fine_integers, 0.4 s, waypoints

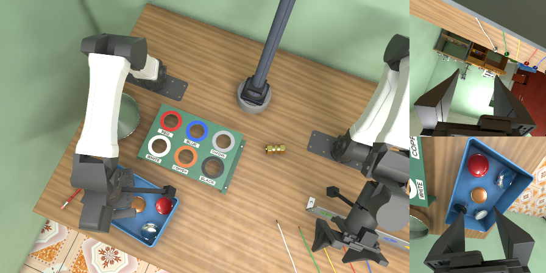R 414 -184 96, 11 -9 -99, 87 50 5, 63. L 356 298 135, 86 -4 -50, -6 98 -18, 75. Camera 444 20 950, -28 -11 -95, -38 93 0
41402,-18438,9586,15093,25924,-407,6300,35640,29788,13473,-1733,20931,-1554,7500

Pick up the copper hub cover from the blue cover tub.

42896,-19048,1927,14390,26459,-1641,6311,35638,29788,13470,-1732,20932,-1555,7500
